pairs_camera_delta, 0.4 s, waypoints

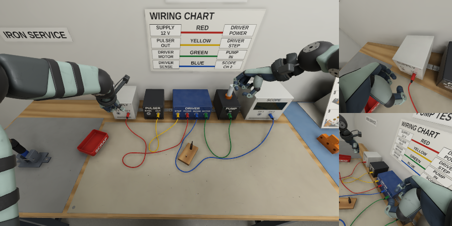R 240 -67 505, -40 76 51, -42 -65 64, 11, tips 14 22 90, 14 57 92, 6 36 62, -9 33 55. L -215 -13 630, 36 52 77, 85 17 -51, 12, tips 15 -22 91, 14 -57 92, 5 -36 62, -8 -34 55. Base. Head 0 45. Camera 568, 0 -70 -71

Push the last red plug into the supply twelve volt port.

R: position x=+0 y=+0 z=+0 rotation rx=+0.1 ry=+0.0 rz=+0.0 grip=+1 thumb thumb_x=+0 thumb_y=+0 thumb_z=+1 middle middle_x=+0 middle_y=+1 middle_z=-1 ring ring_x=+0 ring_y=+0 ring_z=+0 | L: position x=-6 y=-16 z=-39 rotation rx=+4.5 ry=+16.2 rz=+19.2 grip=-1 thumb thumb_x=+1 thumb_y=+0 thumb_z=+0 index index_x=+0 index_y=+0 index_z=+0 middle middle_x=+0 middle_y=+0 middle_z=+0 ring ring_x=+0 ring_y=+0 ring_z=+0 | base forward=+0 left=+0 turn_left=+0.0
